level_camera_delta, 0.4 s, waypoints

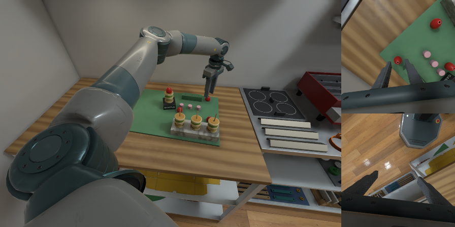R 462 340 18, 0 100 0, -68 0 73, 128. L 222 515 699, 0 100 0, -71 0 -71, 43. Base. Head 47 44. Camera 578, 0 70 72, 100 0 0

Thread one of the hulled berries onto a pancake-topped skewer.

R500500500 L501540501500500500500 B500500500 E500500
